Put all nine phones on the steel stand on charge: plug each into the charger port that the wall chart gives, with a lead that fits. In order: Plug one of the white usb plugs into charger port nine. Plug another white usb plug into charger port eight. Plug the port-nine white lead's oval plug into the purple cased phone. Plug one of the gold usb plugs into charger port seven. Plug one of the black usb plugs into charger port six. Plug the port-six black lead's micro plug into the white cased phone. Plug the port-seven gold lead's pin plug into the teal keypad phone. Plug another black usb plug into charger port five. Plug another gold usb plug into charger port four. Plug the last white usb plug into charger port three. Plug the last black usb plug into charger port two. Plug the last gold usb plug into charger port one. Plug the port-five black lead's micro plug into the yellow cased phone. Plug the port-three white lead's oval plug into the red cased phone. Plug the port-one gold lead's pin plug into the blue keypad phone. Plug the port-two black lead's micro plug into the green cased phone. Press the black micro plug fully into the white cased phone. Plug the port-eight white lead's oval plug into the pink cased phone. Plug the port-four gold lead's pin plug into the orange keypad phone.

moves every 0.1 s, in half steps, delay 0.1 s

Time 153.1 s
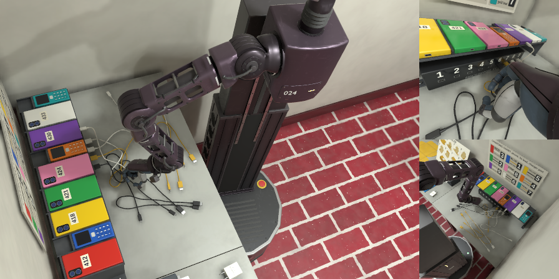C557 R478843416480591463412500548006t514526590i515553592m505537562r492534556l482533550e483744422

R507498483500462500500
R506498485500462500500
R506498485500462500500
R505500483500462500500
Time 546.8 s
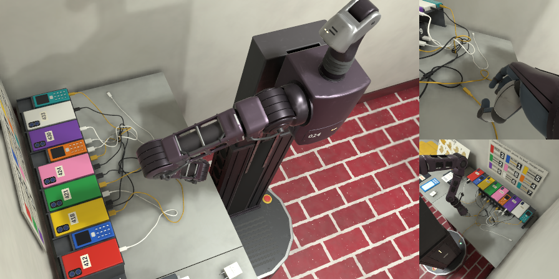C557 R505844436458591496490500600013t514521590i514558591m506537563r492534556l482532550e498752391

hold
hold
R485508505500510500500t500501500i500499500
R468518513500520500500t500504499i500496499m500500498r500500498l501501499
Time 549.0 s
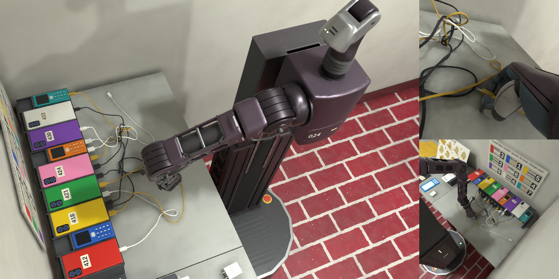C557 R492862441458591508521501598001t514529590i515549592m505537562r492534556l482533550e501760395

Rt500502500i501495500
Rt501503498i501496497m500500499r500500499
Rt501508495i501491494m500500497r500500497l501500498
Rt502511493i502490492
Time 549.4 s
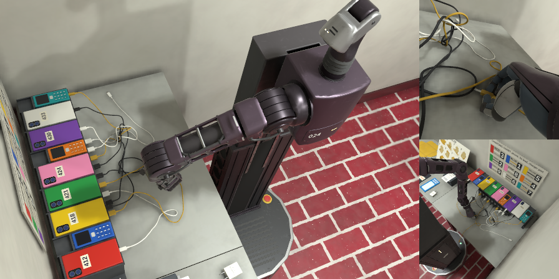C557 R492862441458591508521501598000t515529591i516546592m505537562r492534555l482533550e501760395

Rt501506496i502494496m500500497
Rt500505497i501495497m500500497r500500498l501500498
R506496499r500500498
R508496498m500500497r500500498l500500498
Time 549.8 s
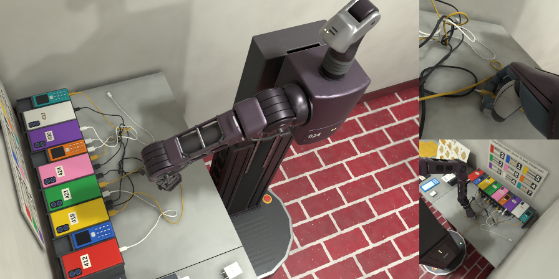C557 R492862441458591508521501598000t515529590i516546591m505537558r492534552l483533547e501760395

R509496497t501505498r500500498l500500498
R511494498
R510490499i501496497m500500498r500500498l500500498
R506482499
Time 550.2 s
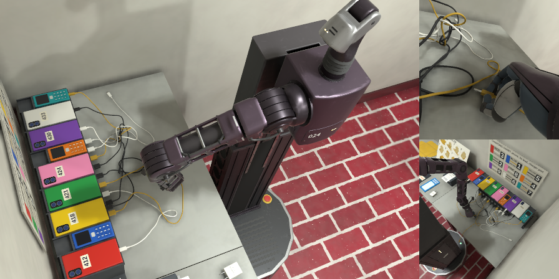C557 R494861441458591508521501598000t514529590i516546591m505537556r492533550l482533545e501760394

R503470499t501506498i501494497m500500498r500501498l500501499
R503456499
R503444499
R503442499501500498500m500501499r499501499l500501499
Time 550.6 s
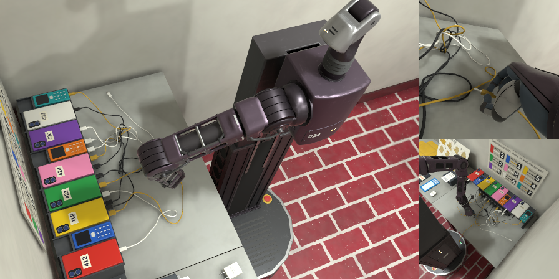C557 R494854440458591508521501598000t515529590i516546592m505537554r492534548l482534544e499755393

R502444501
R502456501t501508497i501492496
R503476499t501506497i501493496r500501499l500501499
hold
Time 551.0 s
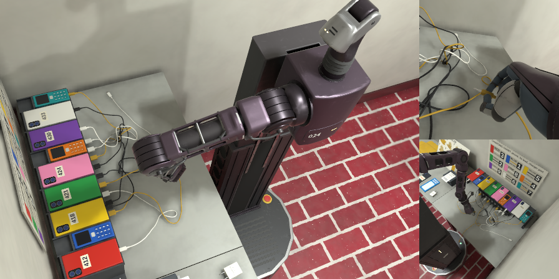C557 R494844440459591508521500598000t515530590i515546592m505538553r491535548l482534543e496746390

Rr500501499
hold
R503498495
R511490476500494500500
R520480451500488500500
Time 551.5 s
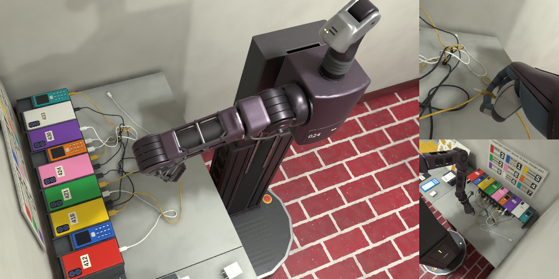C557 R494844440459591509521500598000t515529590i515546592m505538553r491536547l482535542e496745390

R528474425502480501500
R531470405501476503500
R526472395499474502500t501508497i502492496
R517476389500472500500t501509496i502491495
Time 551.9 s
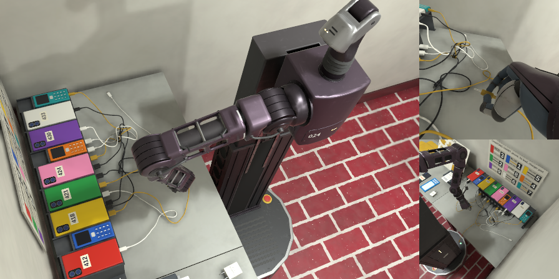C557 R499839426458591504509500600000t515529590i516546592m505538553r491536547l482535542e496740386

R504484388500470500500t501511495i502490494
R493488390500468500500t502512494i501489492
R475492393499466502500t502513493i500487491
R460498400499466502500t503514492i502486490
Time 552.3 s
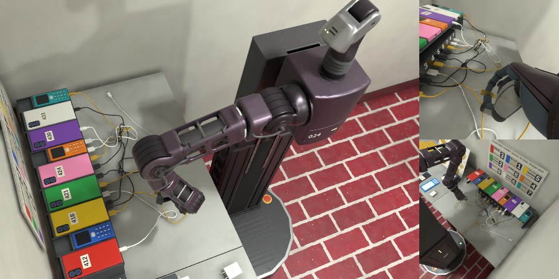C557 R500835403459591495487500599000t514530590i516546592m505538553r491536547l482535542e497737383

R450502419499470502500
R447504439499474502500
R454504460499480502500
R466502475500486500500
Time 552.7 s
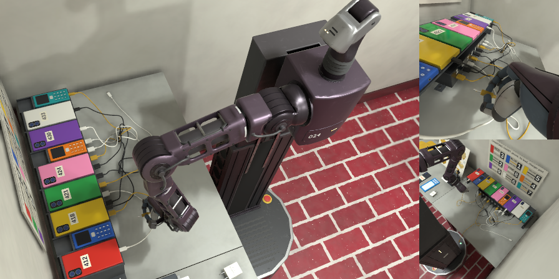C557 R490835386460591486467500594000t514530590i516546592m505538553r491536547l482535542e497736382

R480500490t503512494i502488492
Rt502507497i501492495
Rt502506497i501494496
hold
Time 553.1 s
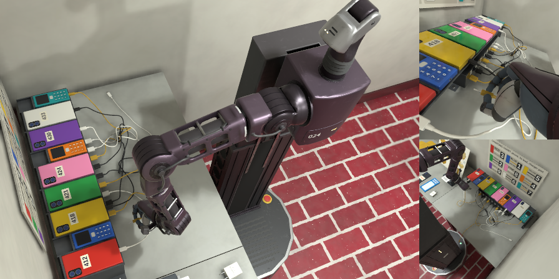C557 R485836382461591484461500592000t514530590i516546592m505538553r491536547l482535542e497735382

hold
hold
R487504494499502502500
R471510486497504501500
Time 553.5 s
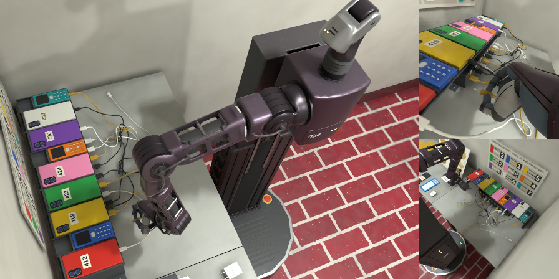C557 R485836382461591484461500592000t515530590i516546592m505538553r491536547l482535542e497735382

R463510483497504501500
R465506484497504501500
R474502488
R482500491
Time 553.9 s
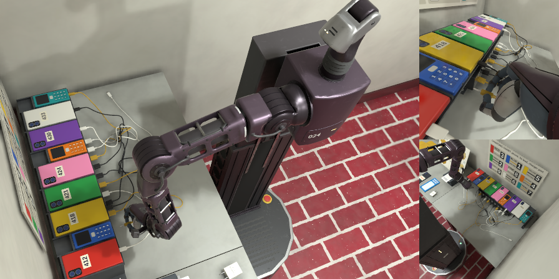C557 R478838379460590483463501593000t515530590i516546592m505538553r491536547l482535542e497736382

hold
hold
hold
R498498499503506492500
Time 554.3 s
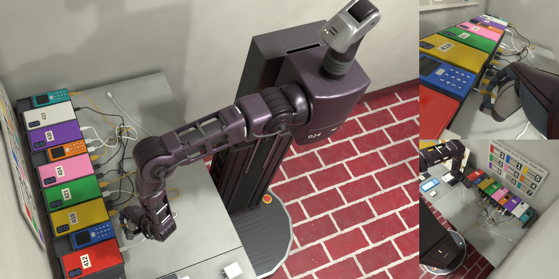C557 R475838378460590483464501593000t515530590i516546592m505538553r491536547l482535542e497736382

R497498498506510487500
R495498497505508489500
R495498497
R495498497
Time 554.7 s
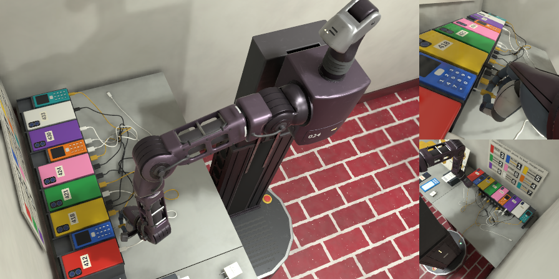C557 R475838378465593488468501595000t515530590i516546592m505538553r491536547l482535542e497735382

R495498497
R497498498
R497498498
hold
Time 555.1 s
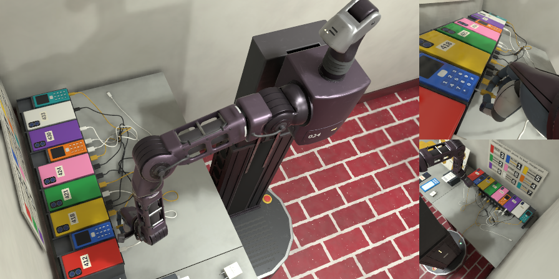C557 R473838377466593488469501595000t515530590i516546592m505538553r491536547l482535542e497735382

hold
hold
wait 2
R499500497
R495500497500502500500t502507497i501492495
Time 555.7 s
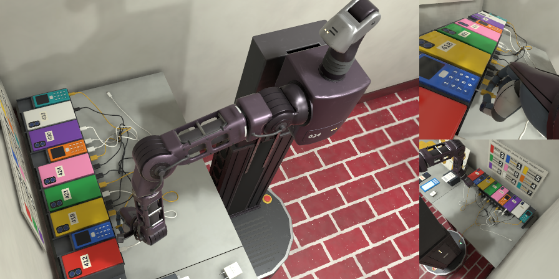C557 R473838377466593488469501595000t515530590i516546592m505538553r491536547l482535542e497735382

R492500495t502509496i501491494
R490498493t502511495i501489493
R490498493t502512494i501488492
R488498492500502500500t503514492i501486490
